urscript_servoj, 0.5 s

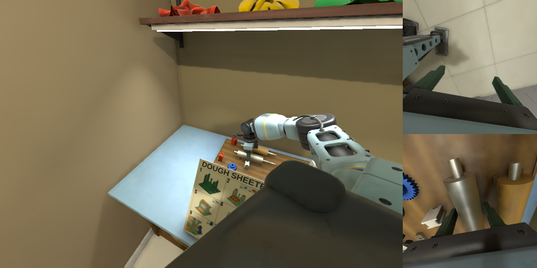R joints 90 64 -110 60 94 -72 -32, 415 -616 852, -19 -10 -98, 49 -87 0, 60. L joints -6 16 -26 40 -160 18 -170, 14 323 417, -1 0 -100, 2 100 0, 110. Torso joints 501. Base. Camera 108 -49 1441, 67 -46 -59, -57 -82 0
servoj([1.5715, 1.1104, -1.9204, 1.0450, 1.6460, -1.2479, -0.5625]) # right
rq_move(117) # right
servoj([-0.1010, 0.2726, -0.4569, 0.6930, -2.7976, 0.3214, -2.9682]) # left
rq_move(0) # left
set_torso([0.501])
set_base([0.000, 0.000, 0.0000])

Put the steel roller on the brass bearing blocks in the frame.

servoj([1.5734, 1.1098, -1.9202, 1.0468, 1.6405, -1.2516, -0.5584]) # right
rq_move(168) # right
set_base([0.000, 0.000, -0.0002])
